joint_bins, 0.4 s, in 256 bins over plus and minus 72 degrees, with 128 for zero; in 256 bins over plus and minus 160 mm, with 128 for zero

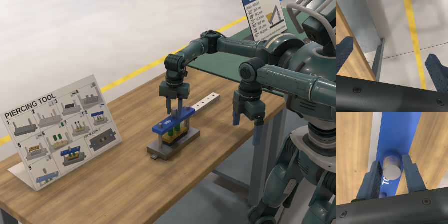R joints 84 59 -81 100 -92 93 166, 465 -303 155, 0 1 -100, -82 58 1, 32. L joints 127 34 -107 107 -60 87 -113, 400 116 299, 0 0 -100, 0 100 0, 110. Torso joints 464. Base. Camera 1055 1103 1052, -32 -80 -51, -93 37 0

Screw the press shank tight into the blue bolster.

128 128 128 128 128 128 114 74 128 128 128 128 128 128 128 255 128 128 128 128
